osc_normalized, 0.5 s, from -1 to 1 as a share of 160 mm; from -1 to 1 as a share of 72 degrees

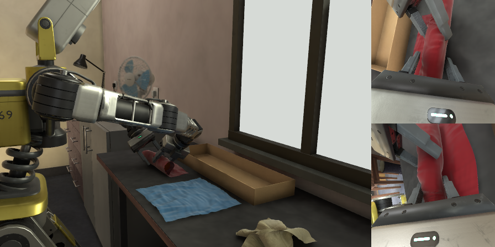R 446 171 36, -38 57 -72, 89 1 -47, 47. L 443 229 36, 41 -57 -72, -87 0 -49, 63. Base. Camera -2 -935 414, 44 88 -18, 89 -45 1

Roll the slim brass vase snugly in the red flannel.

[0.000, -0.003, 0.005, 0.000, 0.019, 0.002, 0.33, 0.000, 0.000, 0.005, 0.002, -0.020, 0.005, 0.28, 0.000, 0.000, 0.000]
